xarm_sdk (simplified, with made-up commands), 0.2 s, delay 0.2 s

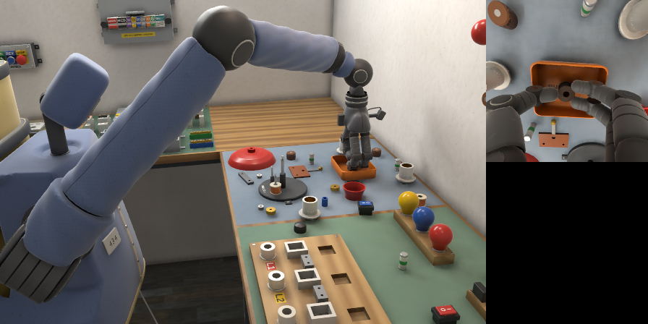R 787 234 24, 0 0 -100, 12 -99 0, 20, tips 0 -25 158, 15 16 160, -15 17 160. Base. Camera 509 -975 571, -3 92 -40, 100 1 -4
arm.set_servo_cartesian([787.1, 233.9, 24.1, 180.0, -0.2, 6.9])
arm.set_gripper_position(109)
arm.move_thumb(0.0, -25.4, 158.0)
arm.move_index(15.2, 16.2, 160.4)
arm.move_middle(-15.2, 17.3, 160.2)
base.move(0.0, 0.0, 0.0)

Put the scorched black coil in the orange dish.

arm.set_servo_cartesian([786.8, 233.5, 20.8, 179.9, -0.2, 6.9])
arm.set_gripper_position(27)
arm.move_thumb(0.0, -20.2, 156.0)
arm.move_index(15.2, 9.2, 156.4)
arm.move_middle(-15.2, 10.3, 156.2)
